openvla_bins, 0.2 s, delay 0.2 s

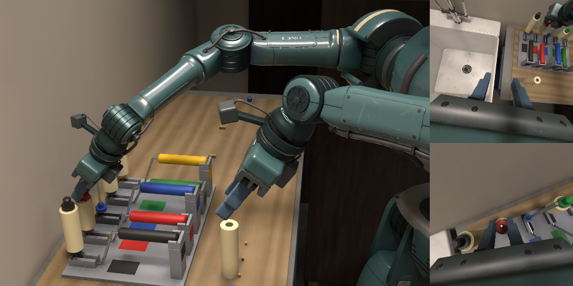R -279 100 1208, -50 65 57, 35 -45 82, 24. L 22 85 858, -50 68 53, 27 -46 85, 44. Base. Camera 807, -2 -88 -48

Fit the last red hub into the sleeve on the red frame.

128 128 128 128 128 128 90 128 128 128 128 128 128 102 128 128 128
